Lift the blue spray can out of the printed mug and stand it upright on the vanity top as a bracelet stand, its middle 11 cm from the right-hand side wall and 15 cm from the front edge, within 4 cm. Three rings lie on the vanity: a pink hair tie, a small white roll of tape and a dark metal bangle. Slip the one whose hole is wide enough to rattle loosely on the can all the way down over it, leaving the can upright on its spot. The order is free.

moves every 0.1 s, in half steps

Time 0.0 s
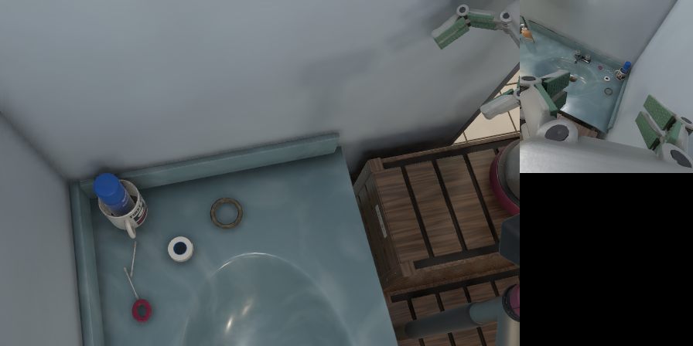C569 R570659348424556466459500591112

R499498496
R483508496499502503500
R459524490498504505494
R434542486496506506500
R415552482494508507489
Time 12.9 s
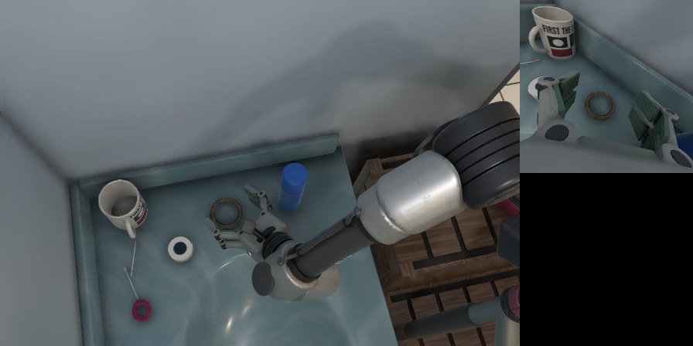C569 R490761329444554562574500567092

R475548529
R485544517501498502500
R496536506
R500524500
hold
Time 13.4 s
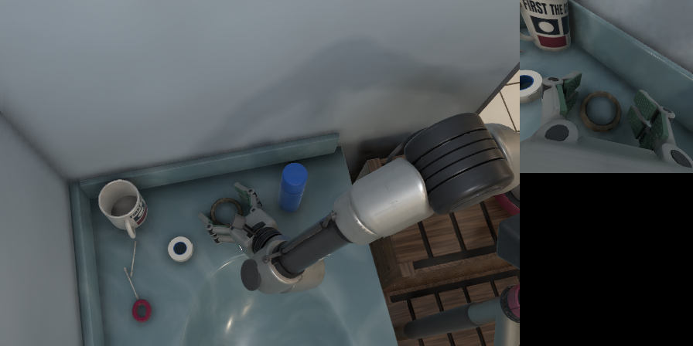C569 R485773334443553563574500567087

R502502499
hold
R504498499500500500469
hold
hold
hold
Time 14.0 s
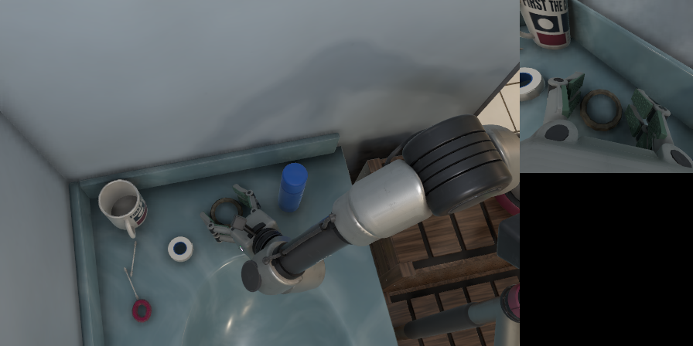C569 R485773334443553563574500567070

hold
hold
hold
hold
R504470499
R507442497
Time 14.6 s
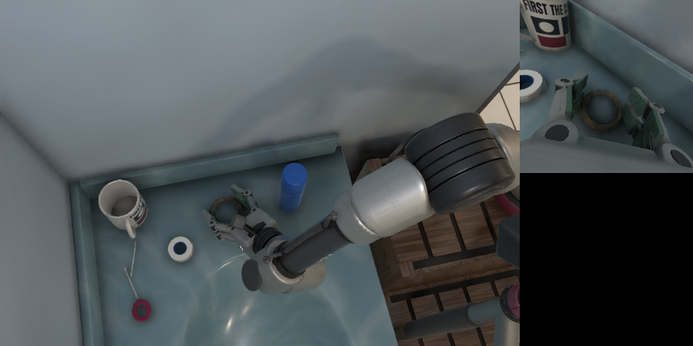C569 R485770334443553563574500567070

R515414494
R520404492500502500500
R522394489
R522392491500504500500
R524392495
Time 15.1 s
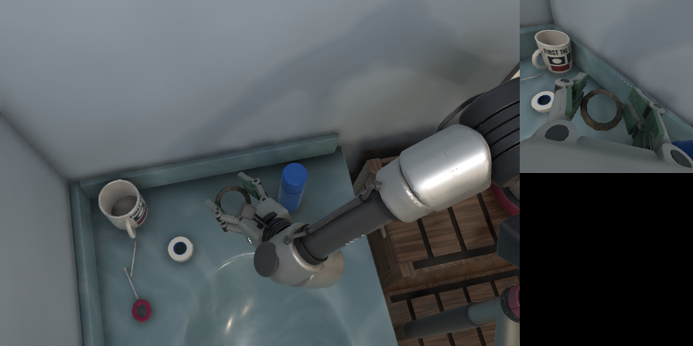C569 R490746332444554563575500566070

R527394498
R539402506500496500500
R553412513500492500500
R572432523500490500500
R587452528500490500500
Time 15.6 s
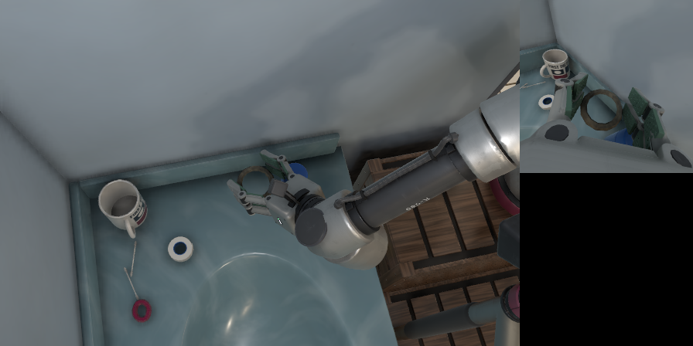C569 R503725335440554559571500571070

R590474530502492499500
R582490527502494499500
R562506520
R542514513500500500500
R521512504
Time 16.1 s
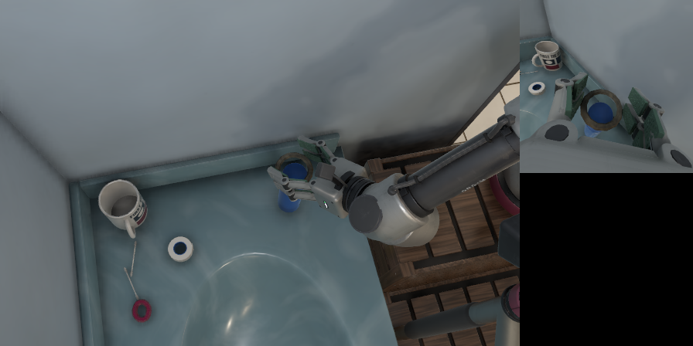C569 R519725341438554557568500574070

hold
hold
hold
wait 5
R503498497
hold
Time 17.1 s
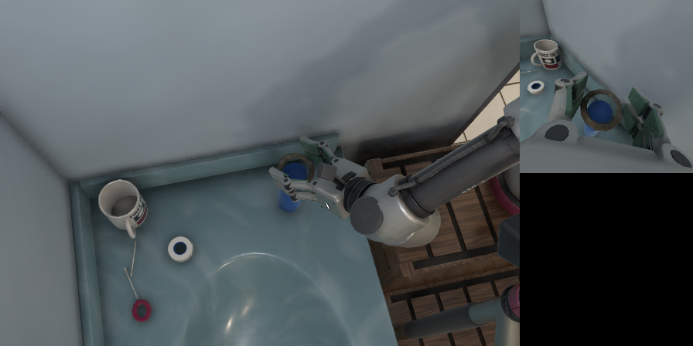C569 R519725341438554557568500573070

hold
hold
R501506497
R503516497
R503522497
R504524499
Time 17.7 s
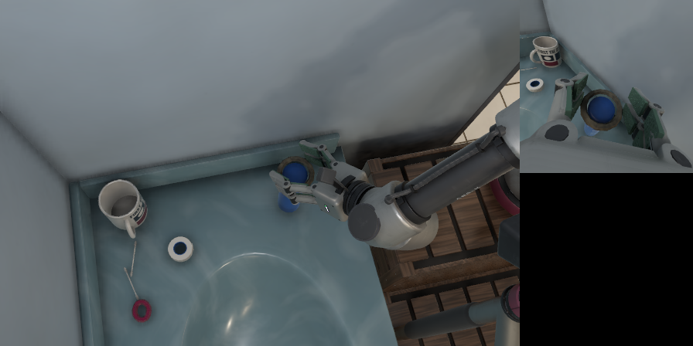C569 R519728341438554557568500573070

R502530499
R501538497
R501556497
R503576497
R502594499
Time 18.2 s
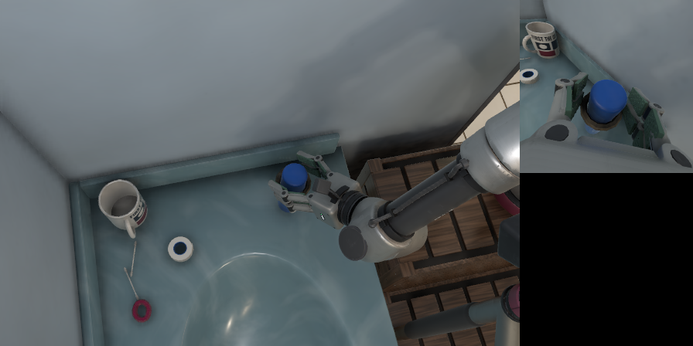C569 R519744341438554557568500573070

R501600497
R504602499
R504596499
R504580499
R501562497
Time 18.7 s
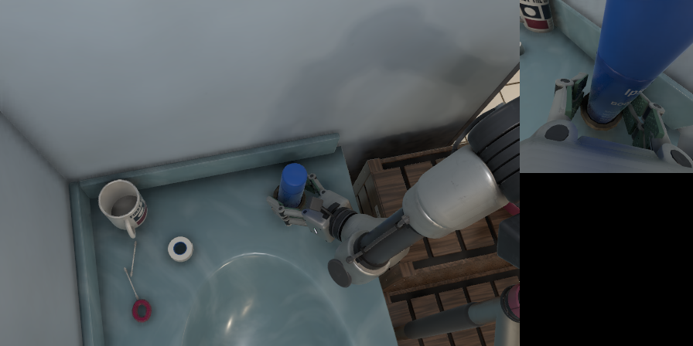C569 R519768341438553557568500573070

R503544497
R504530499500500500516
R504514499
hold
hold
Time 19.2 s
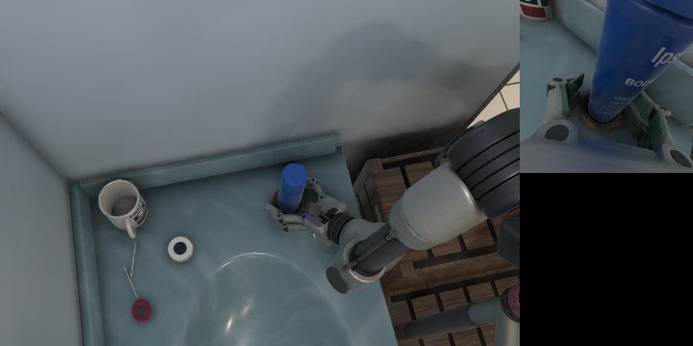C569 R519773340438553558568500573086

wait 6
R502496499
hold
hold
R502496499
hold
hold
R502470499500500500503
R504442499500500500506
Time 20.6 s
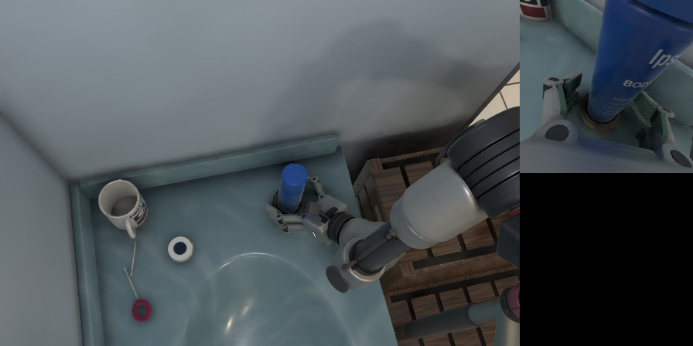C569 R519772341438554557568500573086

R504412499
R506400498500500500509
R505392496
R507390495
R508390493
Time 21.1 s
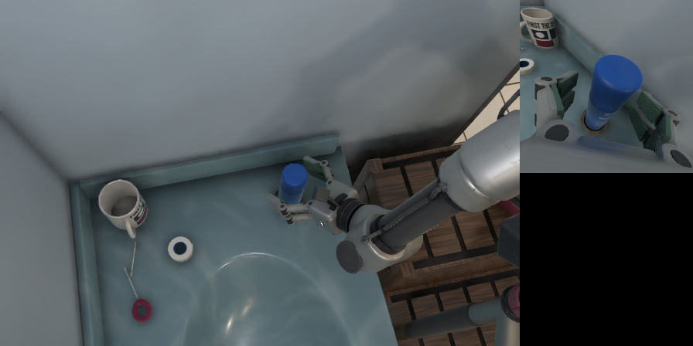C569 R520748340438554557568500574095

R510390492500500500503
R510390492
R511390491
R513392490
R513398488
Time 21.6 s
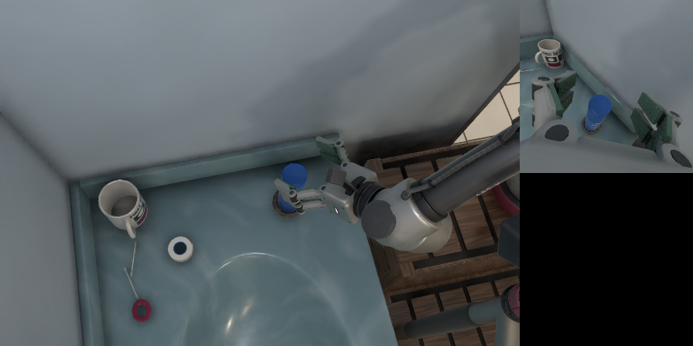C569 R523720338438554557568500574098

R510414492
R508434493501502502503
R505462496
hold
hold
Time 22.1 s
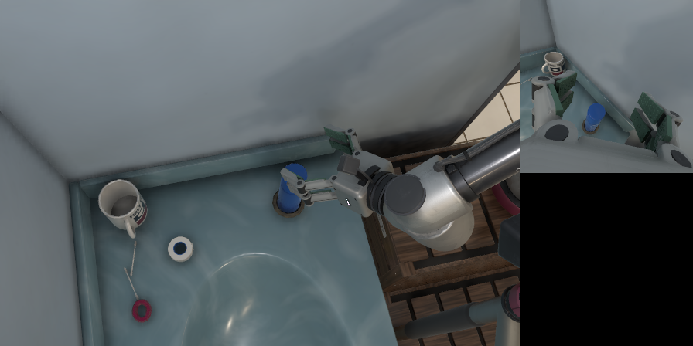C569 R524707337438554557568500573098

hold
hold
hold
hold
hold
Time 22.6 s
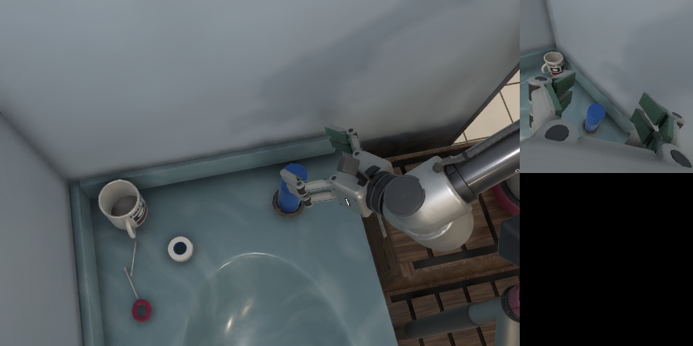C569 R524707337438554557568500573101

hold
hold
hold
hold
hold
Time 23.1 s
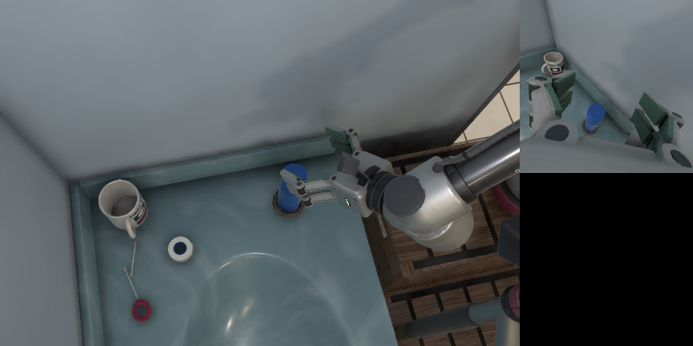C569 R524707337438554557568500573101

done
